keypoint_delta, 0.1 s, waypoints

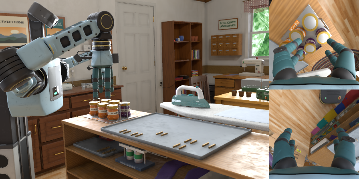R -105 130 886, 0 100 0, 0 0 100, 112, tips 19 -66 131, 19 66 131, -19 66 131, -19 -66 131. L -239 222 1886, 1 100 1, -2 -1 100, 64, tips 19 41 131, 19 -40 131, -19 -40 131, -19 40 131. Base. Camera 445, -1 14 99, 100 4 0

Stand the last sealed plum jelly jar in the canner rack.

R501500501499500499499501499t500500500i500500500m500500500r500500500 L499499497501502491498500500i500500500r500500500 B500500500
